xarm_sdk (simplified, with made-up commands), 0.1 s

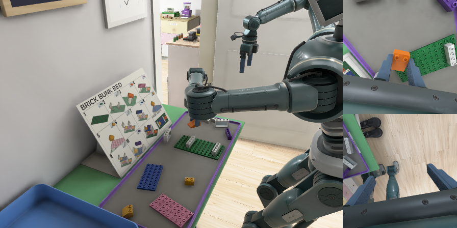R 380 -276 229, 0 0 -100, 0 -100 0, 110. L 470 97 84, -1 -1 -100, -82 57 1, 30. Base. Camera 54 998 675, 45 -75 -49, -86 -51 -1
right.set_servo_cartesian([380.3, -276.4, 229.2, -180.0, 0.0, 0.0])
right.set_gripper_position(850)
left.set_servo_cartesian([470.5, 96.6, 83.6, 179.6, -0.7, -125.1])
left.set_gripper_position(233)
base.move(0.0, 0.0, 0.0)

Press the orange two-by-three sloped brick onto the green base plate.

right.set_servo_cartesian([380.3, -276.4, 229.3, -180.0, 0.0, 0.0])
left.set_servo_cartesian([473.1, 106.1, 82.6, 179.4, -1.2, -134.1])
left.set_gripper_position(156)
base.move(-0.1, 0.1, 0.0)
